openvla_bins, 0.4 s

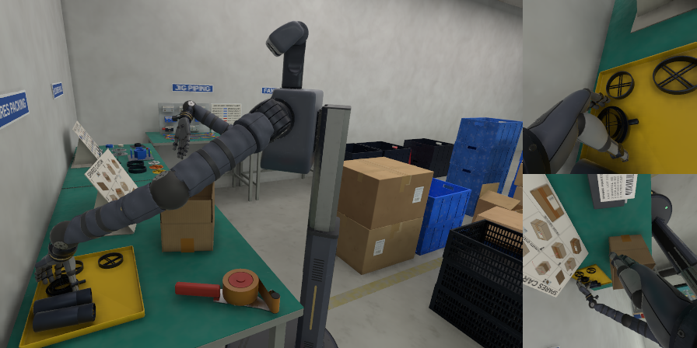R -423 -165 1337, -47 34 -81, 35 92 18, 30, tips 56 104 74, 27 144 97, 4 153 102, -18 145 98, -40 121 88. L -584 325 875, -1 96 28, 86 15 -49, 96, tips 15 10 124, 21 -103 125, 4 -104 125, -13 -104 122, -28 -103 103. Base. Camera 625, 5 -95 -30

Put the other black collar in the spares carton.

128 128 128 128 128 128 77 128 128 128 128 128 128 128 128 128 128 128 128 128 128 128 128 128 128 128 128 128 228 128 122 129 128 133 129 128 132 128 128 132 128 128 130 130 128 128 128
